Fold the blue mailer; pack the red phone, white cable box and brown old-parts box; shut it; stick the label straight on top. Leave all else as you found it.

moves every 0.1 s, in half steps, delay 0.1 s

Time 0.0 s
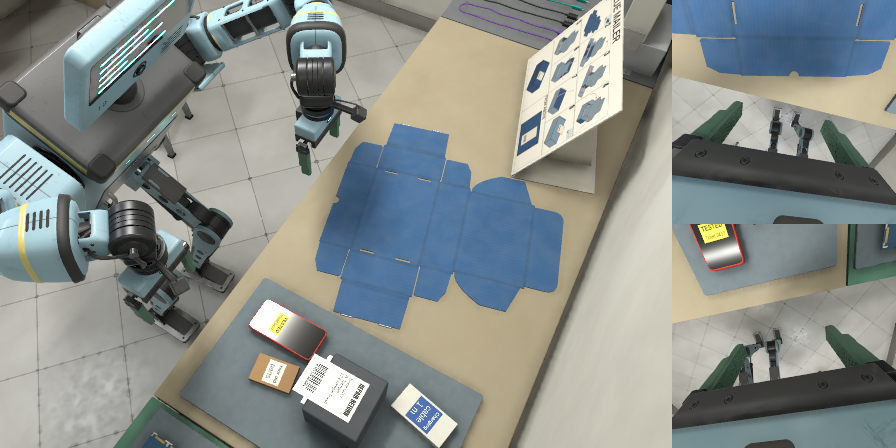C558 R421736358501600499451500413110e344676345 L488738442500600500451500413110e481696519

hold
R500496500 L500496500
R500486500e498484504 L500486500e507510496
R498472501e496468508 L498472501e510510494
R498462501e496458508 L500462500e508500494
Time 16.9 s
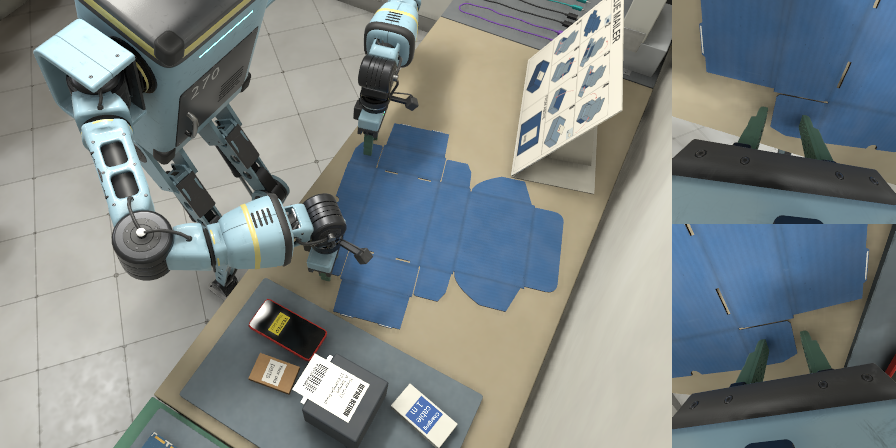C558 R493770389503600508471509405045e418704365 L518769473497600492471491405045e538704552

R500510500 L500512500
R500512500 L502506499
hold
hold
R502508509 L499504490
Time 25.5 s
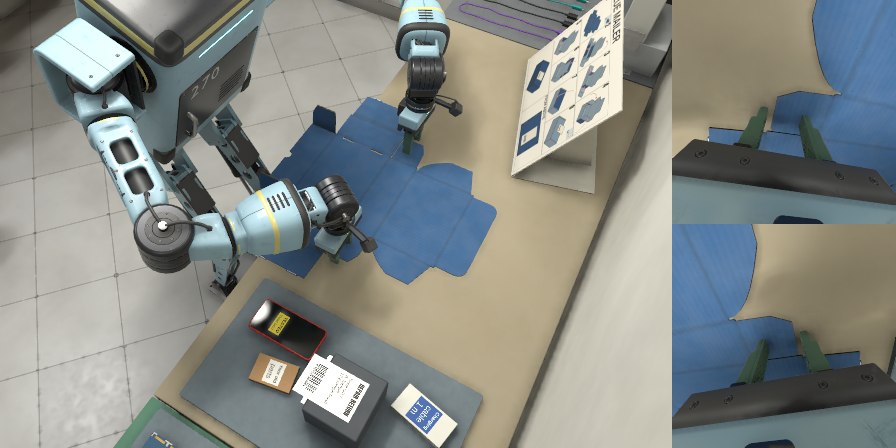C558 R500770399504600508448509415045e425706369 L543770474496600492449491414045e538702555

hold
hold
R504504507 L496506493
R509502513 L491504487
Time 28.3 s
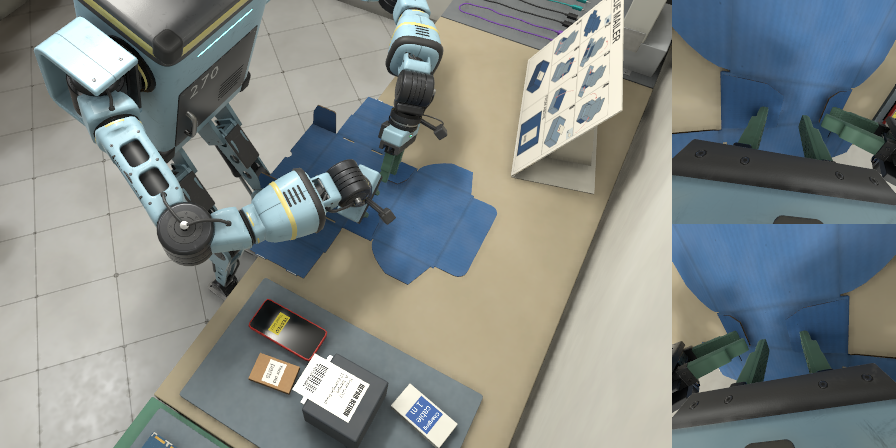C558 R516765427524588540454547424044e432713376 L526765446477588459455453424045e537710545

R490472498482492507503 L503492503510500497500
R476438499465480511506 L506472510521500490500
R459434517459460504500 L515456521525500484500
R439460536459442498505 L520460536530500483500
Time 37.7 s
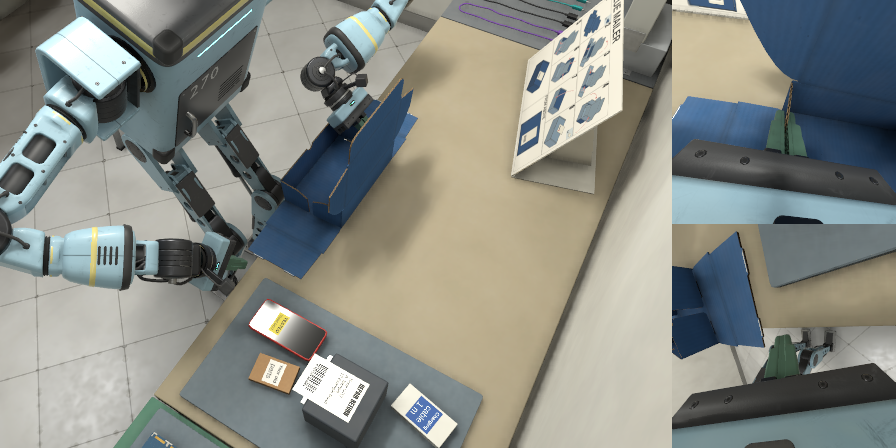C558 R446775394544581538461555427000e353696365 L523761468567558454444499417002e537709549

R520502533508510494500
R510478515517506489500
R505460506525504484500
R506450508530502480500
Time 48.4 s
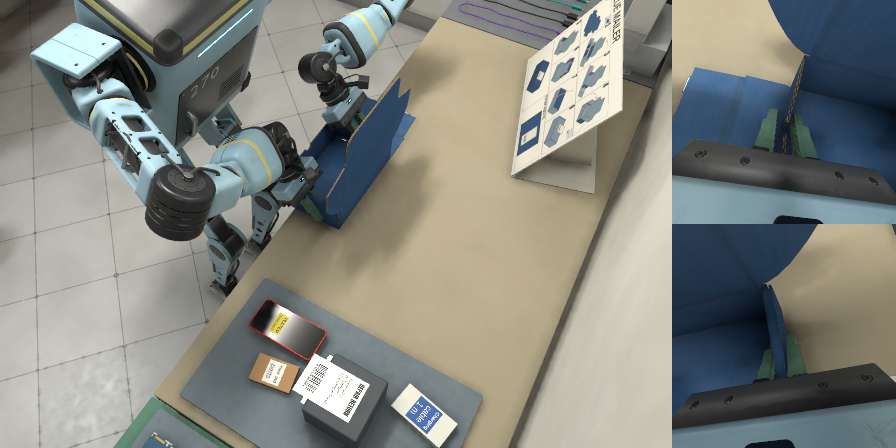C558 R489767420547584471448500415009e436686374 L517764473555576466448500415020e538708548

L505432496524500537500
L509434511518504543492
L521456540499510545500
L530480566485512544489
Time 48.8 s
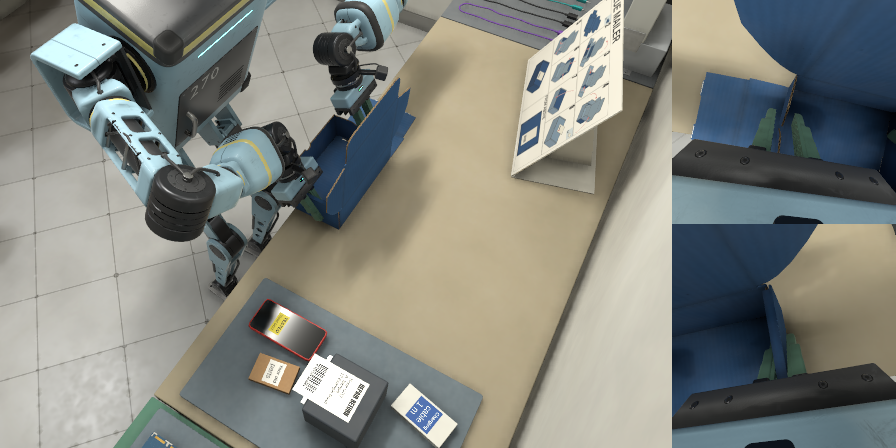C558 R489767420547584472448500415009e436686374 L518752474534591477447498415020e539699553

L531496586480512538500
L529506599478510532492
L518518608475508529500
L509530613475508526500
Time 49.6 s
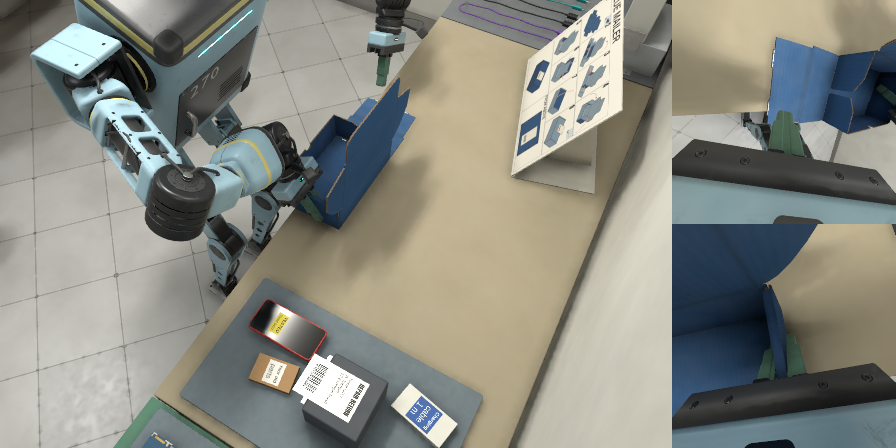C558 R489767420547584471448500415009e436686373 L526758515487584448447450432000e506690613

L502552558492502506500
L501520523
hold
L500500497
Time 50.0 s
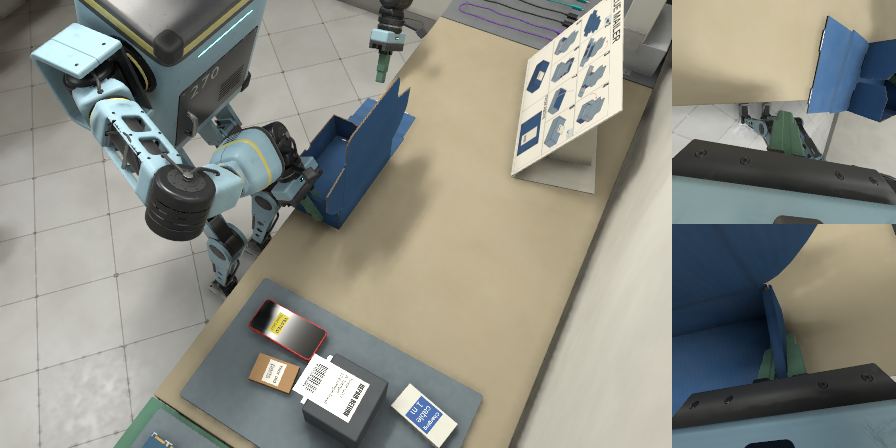C558 R489767420547584471448500415009e436686373 L527768528482580443449443435000e500687617

hold
hold
L500500497
hold
L500500497
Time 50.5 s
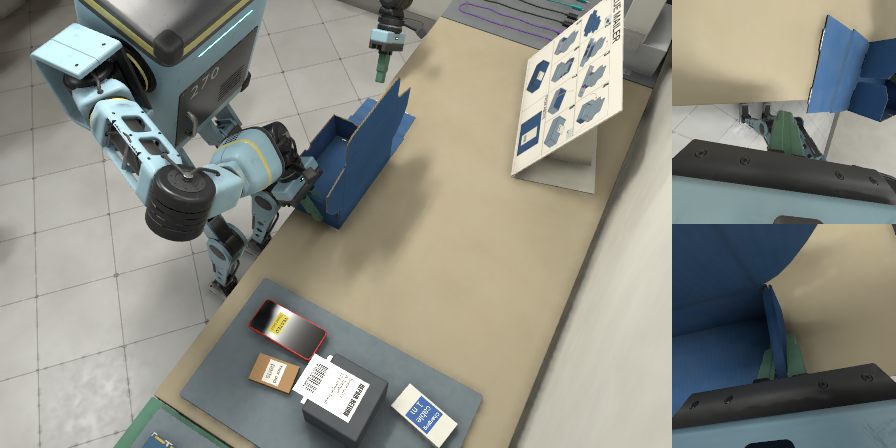C558 R489767420547584471448500415009e436686373 L526768528482581443449443435000e500687617

hold
hold
L487526472502496499500
L473552444503490497500
L467550436503486500500
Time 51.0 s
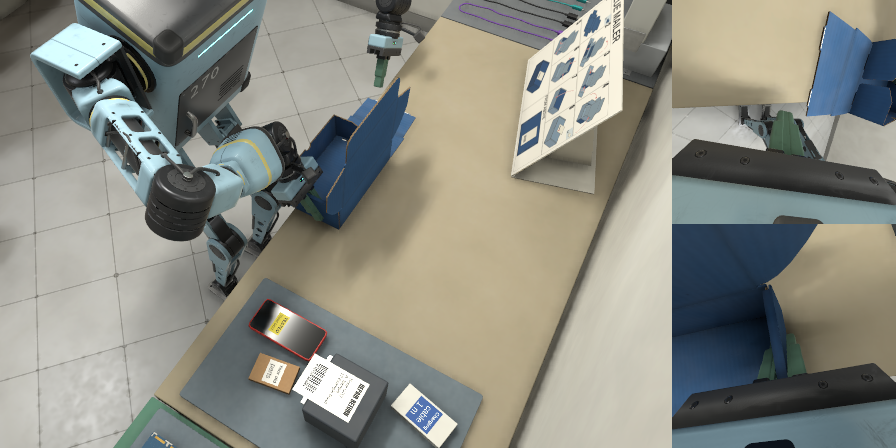C558 R489767420547583471448500415009e436686374 L524772524484581444450444434000e502688616

L469530448498484501500
L478504468490488503500
L490480485481494508500
L498464494476498512500
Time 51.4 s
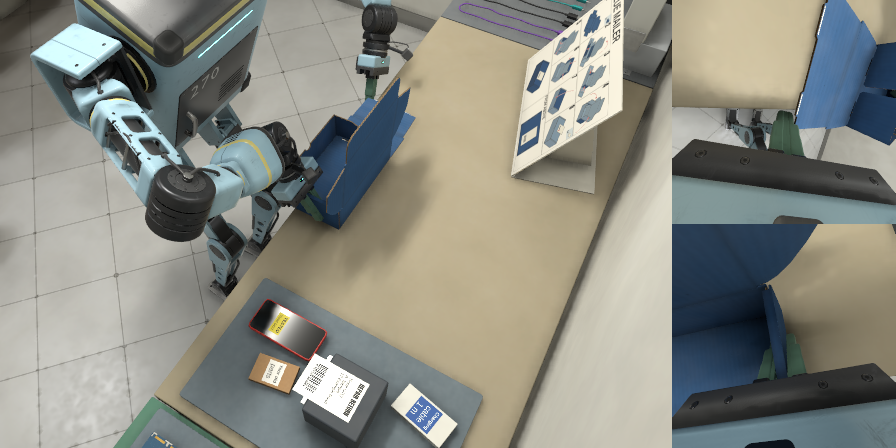C558 R489767420547584471448500415009e436686373 L519776515488578439458440432000e508693612

L498456491473500518500
L497450490471500519500
L493440480467500520500
L491428468464500523500
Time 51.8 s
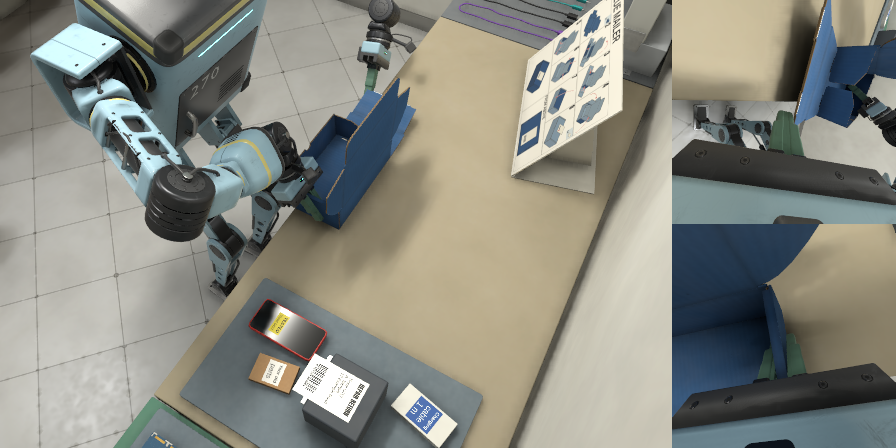C558 R489767420547584472448500415009e436686373 L518766513479562424467423446000e504691614

L489426459467500520500
L488434455473498515500
L498470452484500509500
L516512447
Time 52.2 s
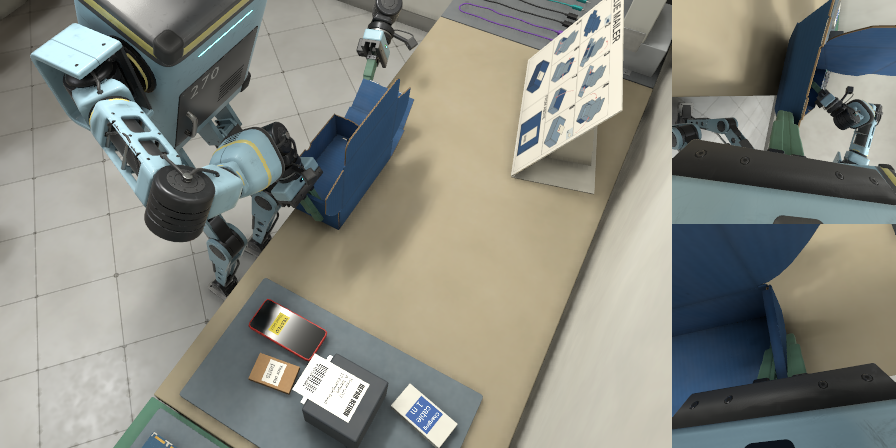C558 R489767420547584471447501415009e435686373 L515751505473541413478409464000e504690615

L536538443503498497500
L547544441512496492500e555526448
L550538442515496490500e554514446
L547528444515496487510
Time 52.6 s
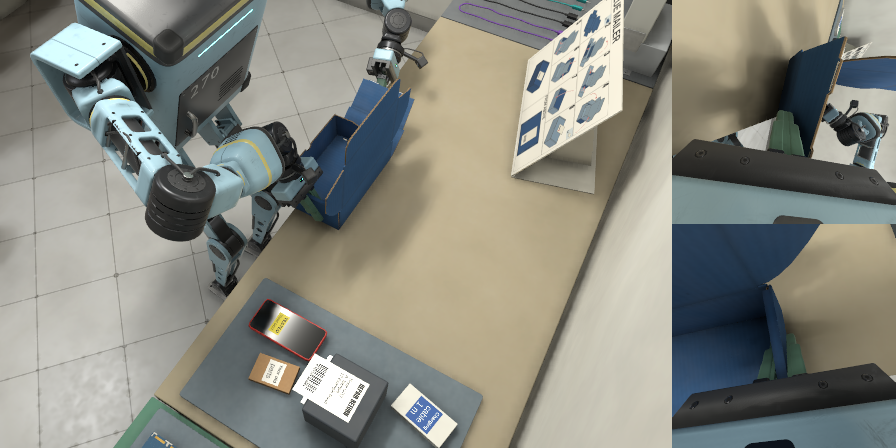C558 R489767420547583471447500415009e436686373 L523759493475545415475412461000e514697606

L526512460511496488507
L505488475507498489525
L493484482508502488500
L493488482510502487530
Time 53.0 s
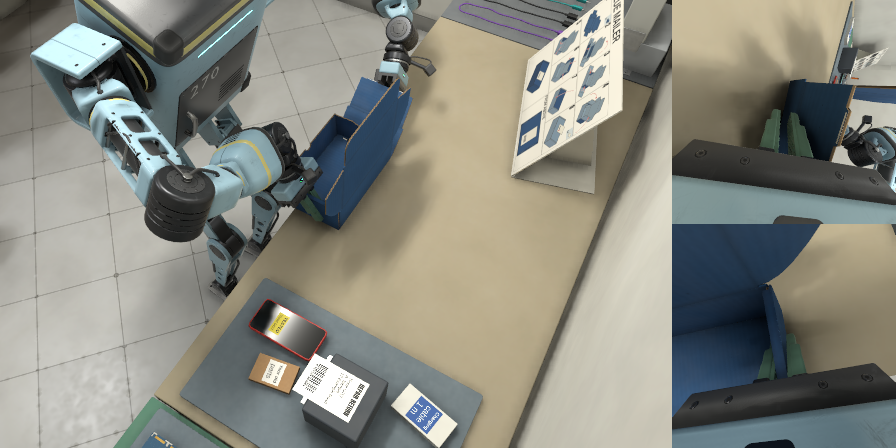C558 R489767420547583472447501415009e435686373 L527759485480553418468417454019e521697598

L492494481511502488500
L492496478509502489500
L494498484505502493500
L499498493502500496500
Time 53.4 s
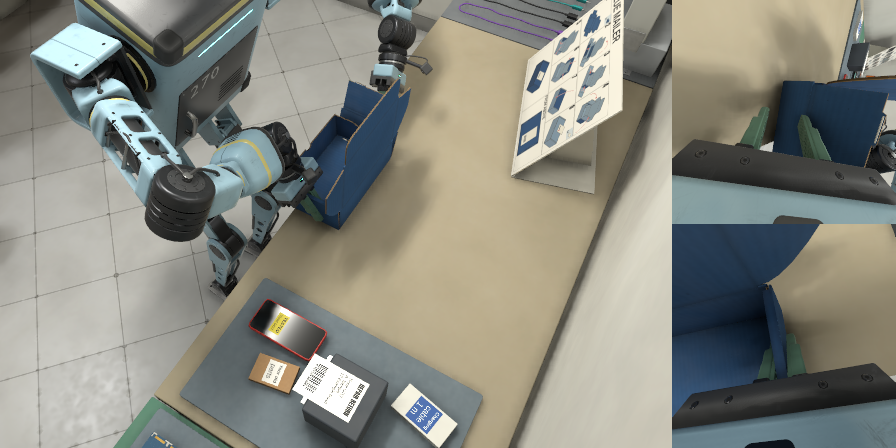C558 R489767420547584471447500415009e436686373 L525758481484561422460424449042e525692594

hold
hold
L495496488500502500504
L489488478499506498500
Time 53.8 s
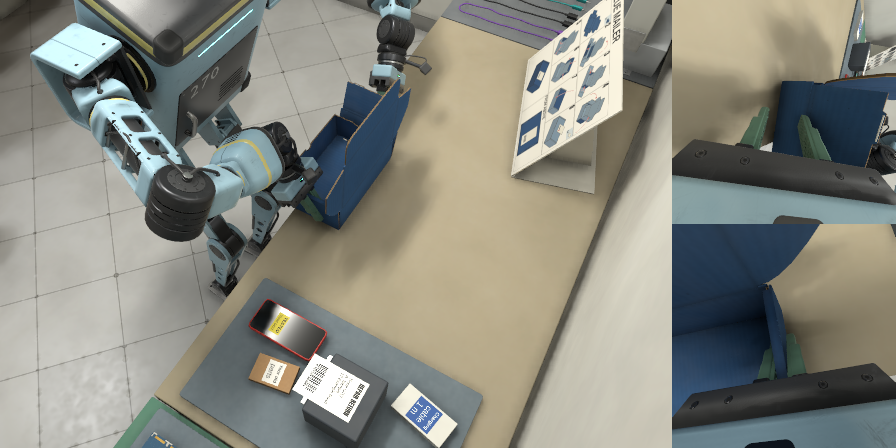C558 R489767420547584471447500415009e436686373 L525758481484561423459425449044e526691593

L491478477499506498500
L494470481500506497500
L489472475502508493500
L483480467505510490500
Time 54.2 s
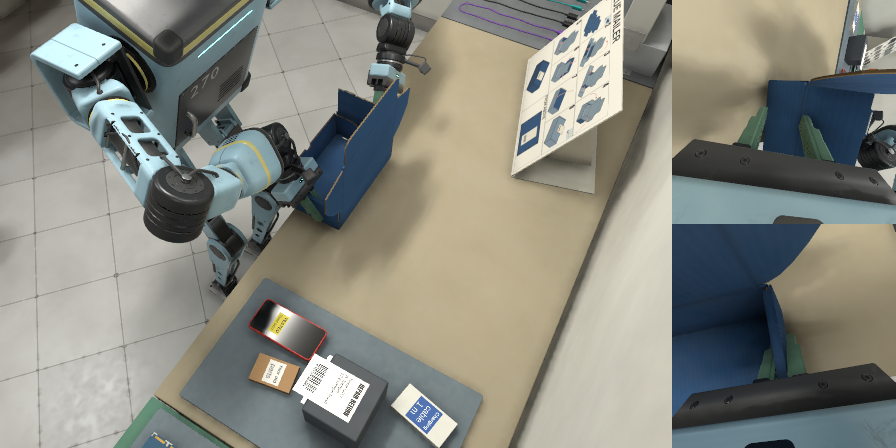C558 R489767420547584472447501415009e435686373 L523752476482562423455426451046e527689590

L473492468508510485503
L464498473512510480505
L466506479519504479500
L483508486527494480503
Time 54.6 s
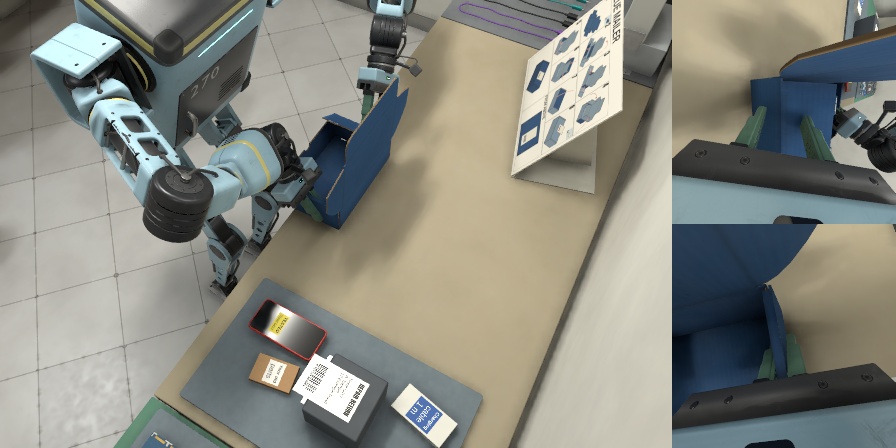C558 R489767420547583472448500414009e435686373 L517751471485569430443436449050e532684582

L495510488534486479500
L501512489540482474500e526470407
L502514490544482471500e524462386
L504514492545480472505e515460372
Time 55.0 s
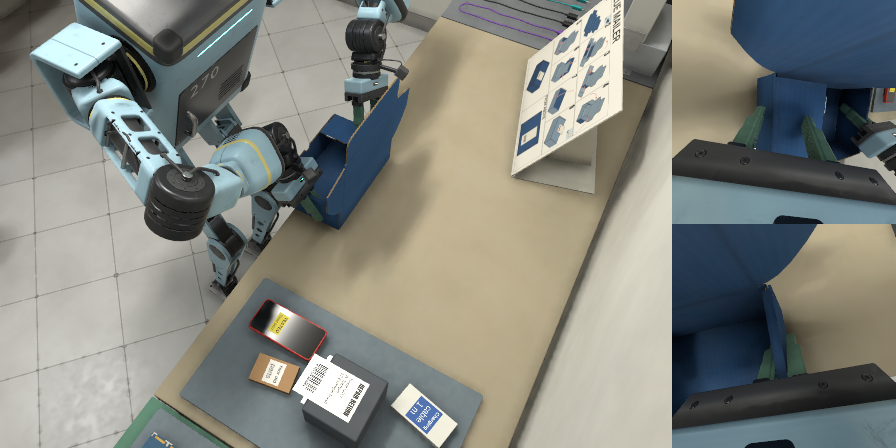C558 R489767420547584471448500415009e436686373 L515752468506586450440463429052e537680567

L505516493543480474500e504466368
L504516492540484474496e496470375
L502524496528488484500
L504530502513494494489
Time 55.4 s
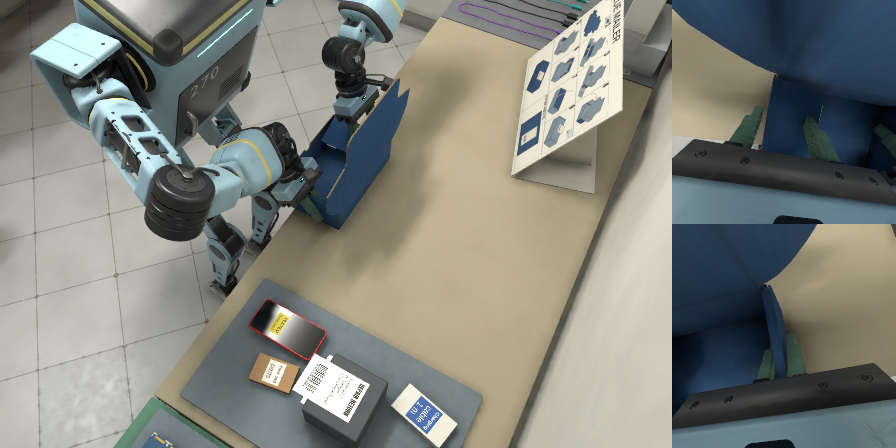C558 R489767420547584471448500415009e436686373 L515755466528594479446497416053e538672540

L506534508
L506540508500502500492
L505538509
L505534509501500502489
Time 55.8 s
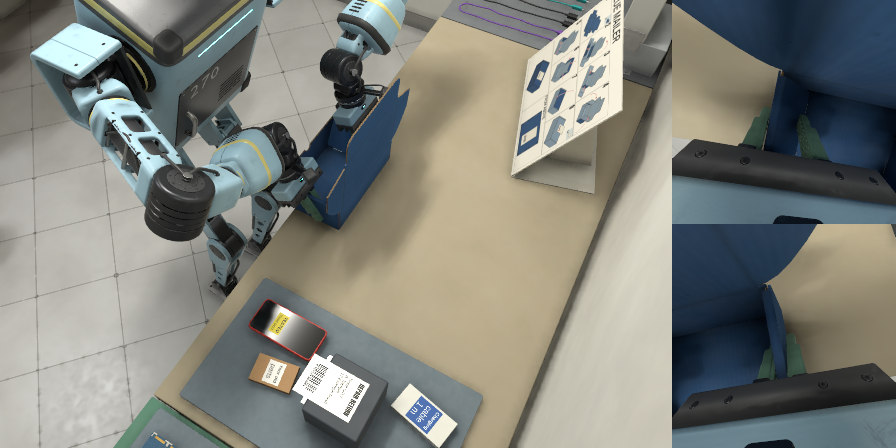C558 R489767420547584471448500415009e436686373 L516762468529594482447500415039e538675536

L506522510
L506510508498500501491
L509502511500500500500
L510500512503500500490
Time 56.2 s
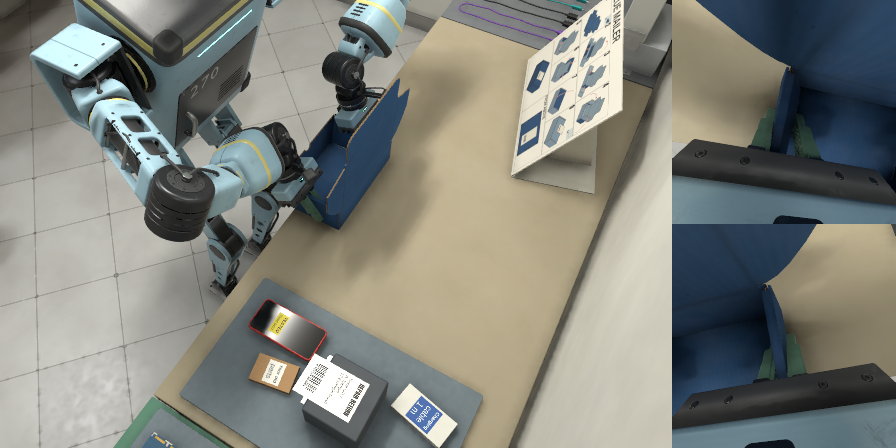C558 R489767420547584471448500415009e436686373 L517765469528594480448498415025e539678537

L510498512504500499490e498488504
L509494511
L512496505495500478500
L518502500479500457492
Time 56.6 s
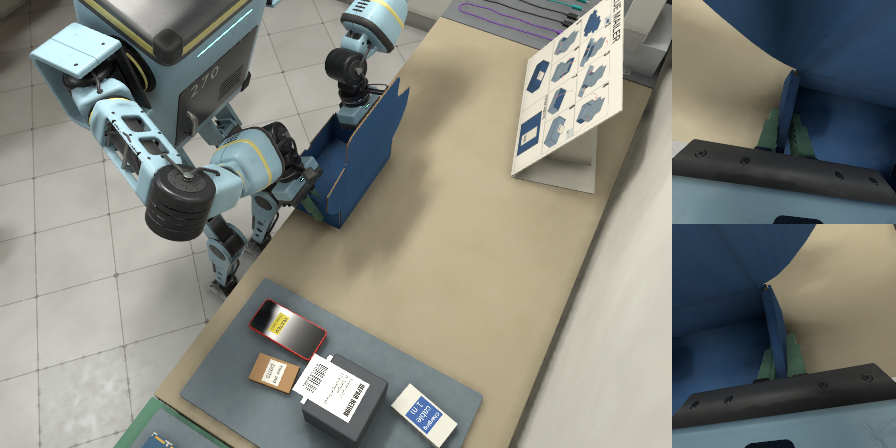C558 R490767420548583472448501415009e436686374 L518764470529593480448498415016e539677540

L517502499479500460500
L509502498490500479500
hold
hold
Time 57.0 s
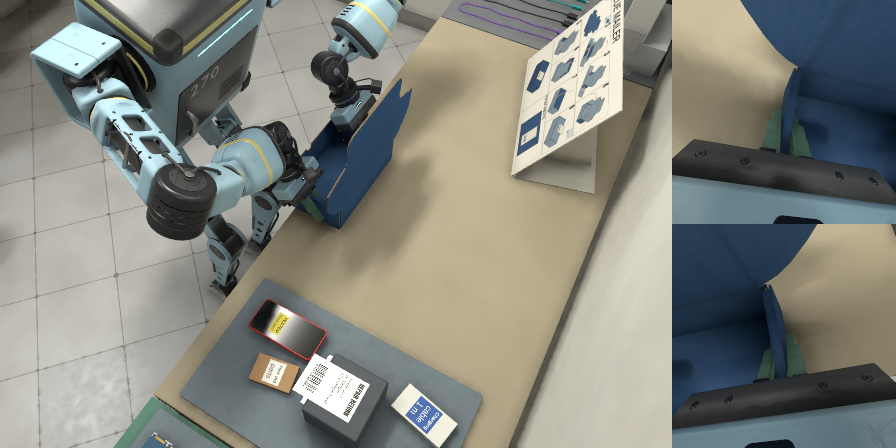C558 R490767420547583471447500415009e436686374 L520764470548582469447500415010e539681537

L503516500
L504526502
L505532506
L506530508
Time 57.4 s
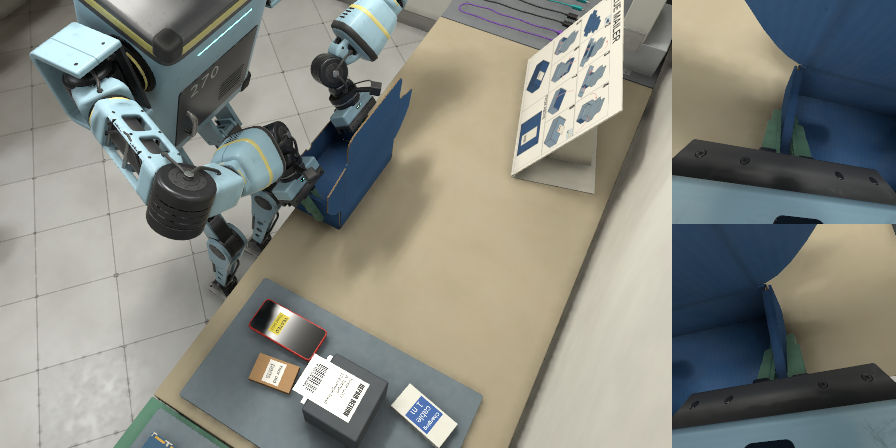C558 R490767420547584471447500415009e436686374 L520765470549582469447500415010e539683537

L509526511e504530517
L510524512500500500503e504532523
L510524512e502524514
L511524509500500497500e501518507
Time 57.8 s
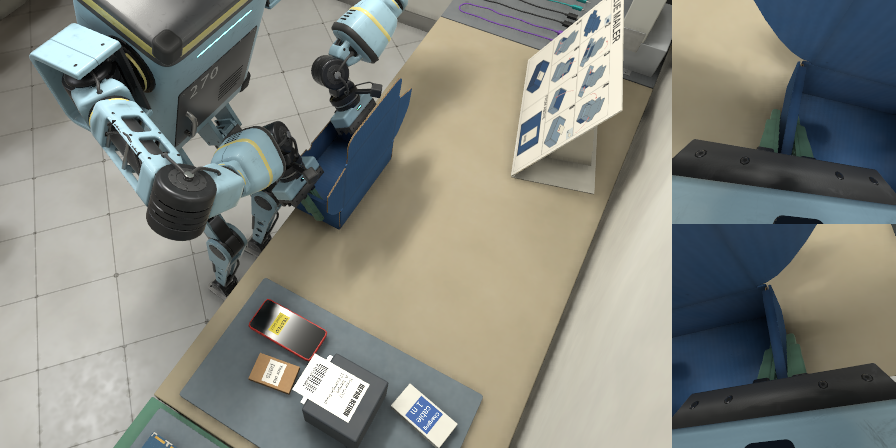C558 R490767420547583471447500415009e436686374 L520767470547583470447499415013e540686539

hold
L509524508
hold
hold
R502506496 L506512500498502494487
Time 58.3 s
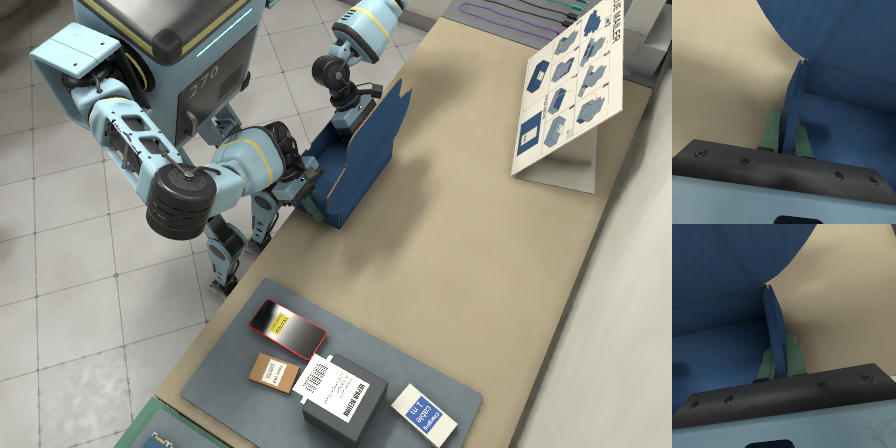C558 R490767420547583471447500415009e436686374 L520767471547583471448499415013e540686539

R505498496 L506498495
R518482490 L521482490
R538466483 L540466485
R560472478e504472505 L560472478497498497500e500470518
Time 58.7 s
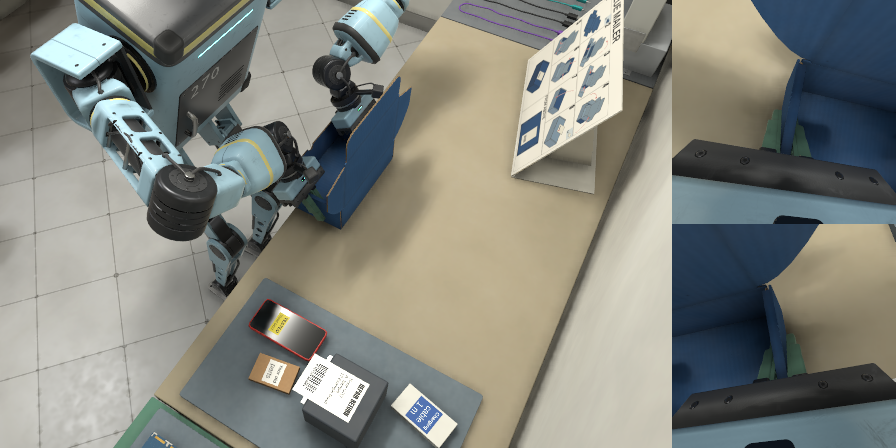C558 R492765419548582470447500415009e436685374 L521766469547583470447500415009e540685539

R576486472500498500500e512482511 L577486474e499478514
R582496473e516494513 L582496473e499488511
R579500472500498500500e517500514 L580500474e500494506
R575502473e520502517 L576502475e500498497
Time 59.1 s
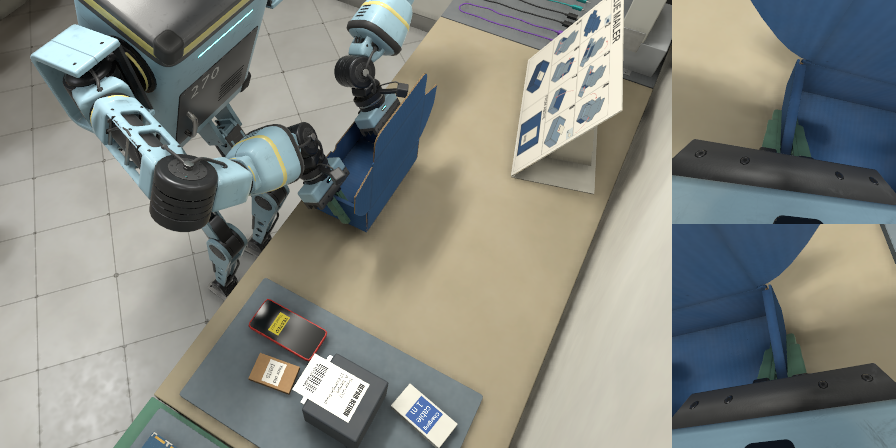C558 R507761414549582470448500415009e438681376 L536761464548582470447499415009e540681543

R575502473e523504517 L574502476502498499500e499500493
R575500473500498500500e522508520 L574500476e499500490
R570502475e522510520 L570500477e500500487
R544502484500498500500e513506512 L545500485
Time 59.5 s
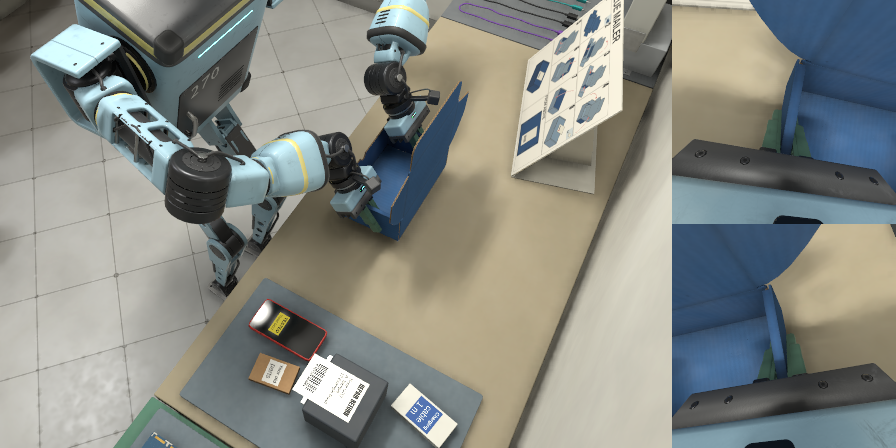C558 R523761408549582470448500414009e443682380 L552761458548582470448499415009e539680542

R513502494e501500502 L515502496500498500500
hold
hold
R498502501
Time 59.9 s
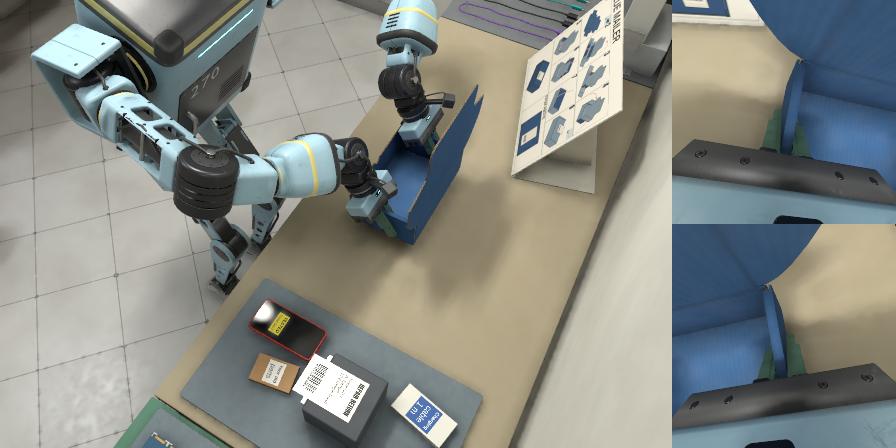C558 R529761406549582470449500414009e445683382 L558761456549582470448499415009e539680541

B500498501
B501495504
B502491507
B503487509
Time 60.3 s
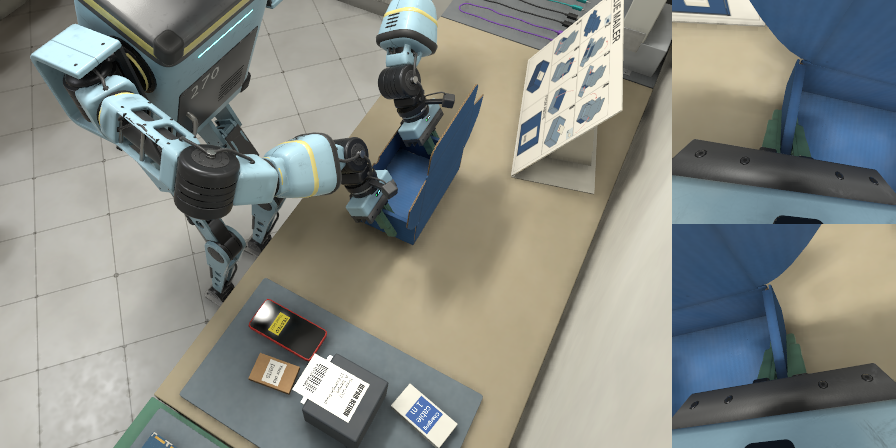C558 R529761406549582470449500414009e446683381 L558761456549582470448499414009e539680541

B503483511
B504480513
B504477515
B505474518
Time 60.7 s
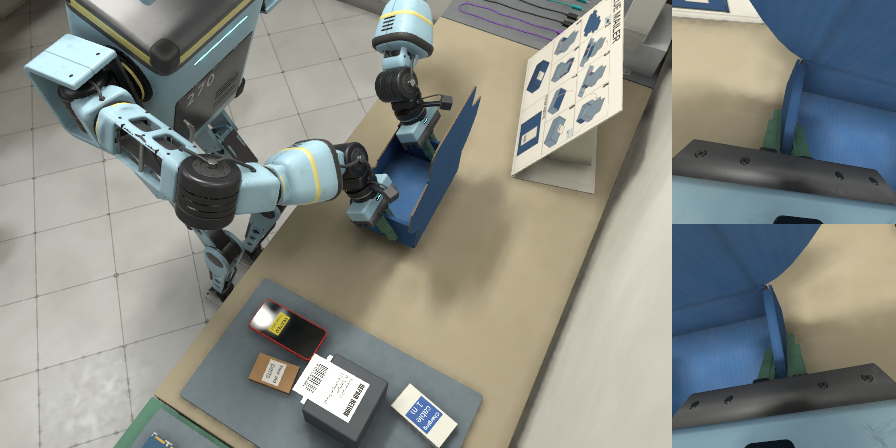C558 R529761403550582472452500412009e447683376 L557761455550582472451499413009e535680538

B506471520
B506469521
B506467522
B507465524
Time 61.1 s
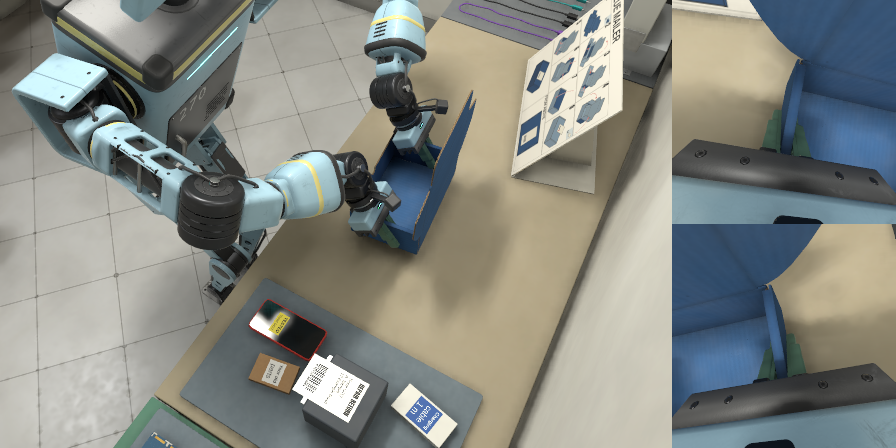C558 R530761398552582475457500410009e449683366 L554761451551582475457499410009e528680534

B508464525
B508463526
B508462526
B508462526
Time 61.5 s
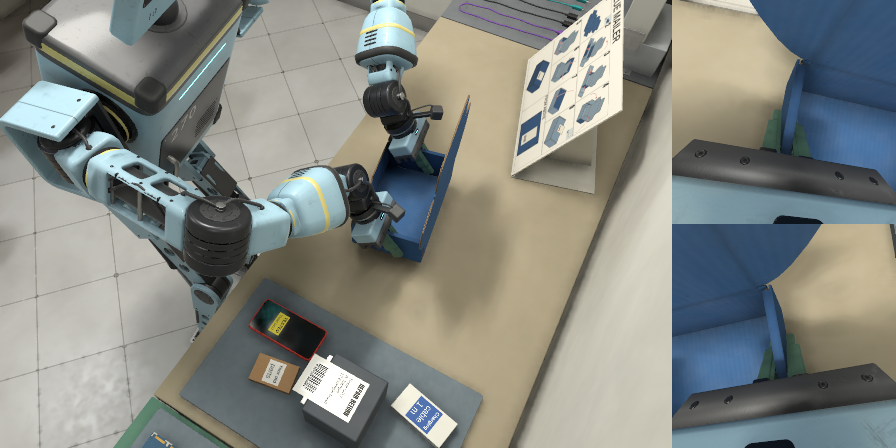C558 R532761393553582479464500407009e454683355 L552761447553582479463499407009e519680528

B507462526
B507463525
B508463525
B508464524
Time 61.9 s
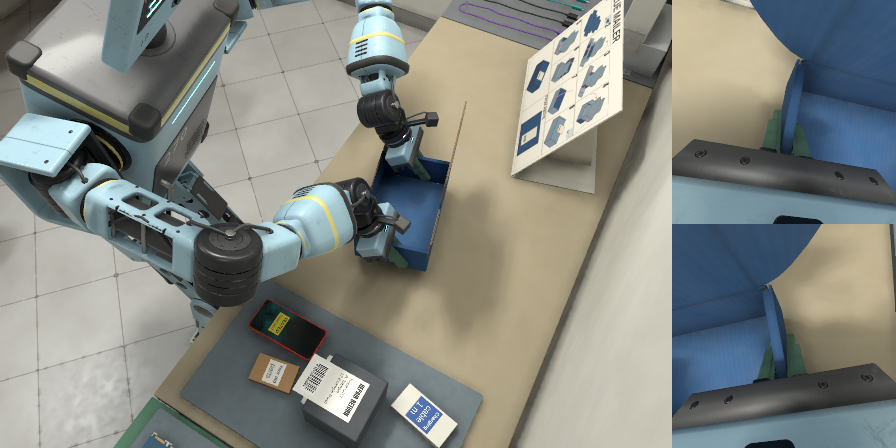C558 R534761387555582484471500404009e459683343 L549761443555582483471499404009e510680520

B507466523
B506468522
R498500501500498500500 B506470521
B505473519
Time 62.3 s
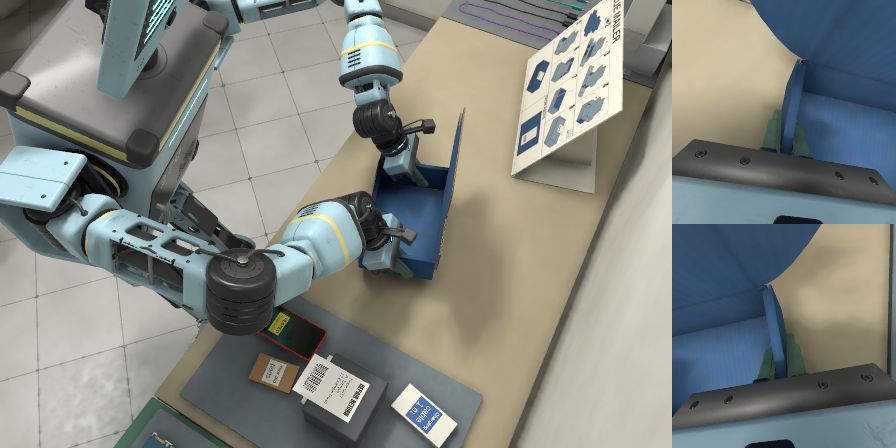C558 R536761381556582488478500402009e464683332 L548761438556582487478499402009e503680513

R500500500 B505476516
B504479514
B503482512
B503485510
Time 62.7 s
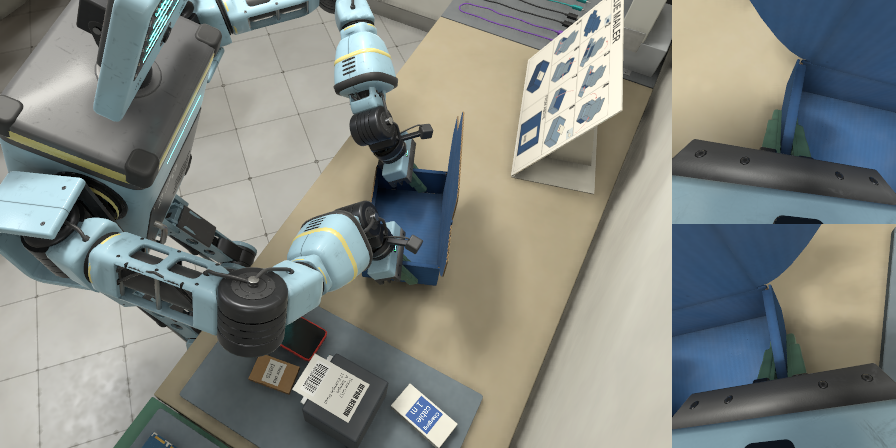C558 R538761378556582491484500401009e469683325 L546761435556582490483500401009e498680507

B502489508
B501493505
hold
hold
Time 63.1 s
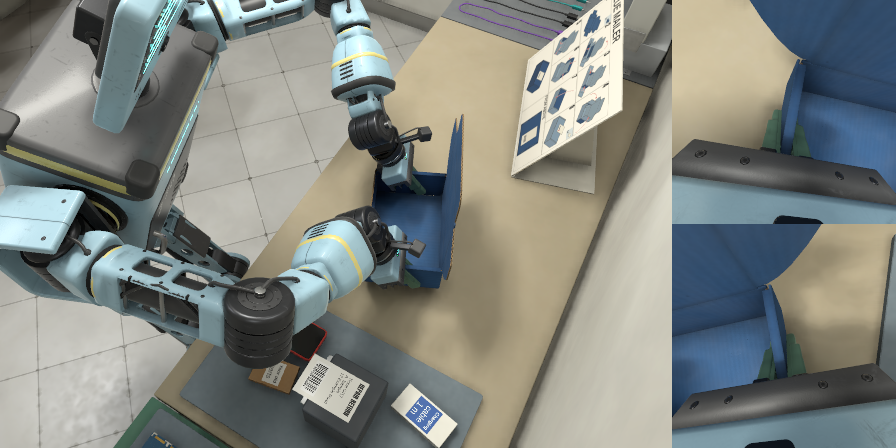C558 R539761376557582492486500401009e471683321 L546761434556582491485500401009e496680505

R498514501500500500500 L498514501500500500500
R500528500 L500528500
R502528499 L502528499
R500516500500500500517 L500516500500500500517
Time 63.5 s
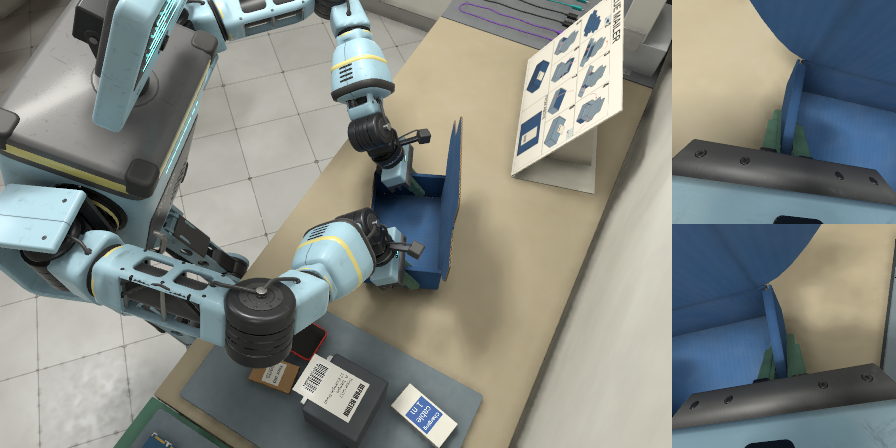C558 R539764376557582492486500401009e471685322 L546764434556582491485499401009e496682504

hold
L498506501
hold
hold
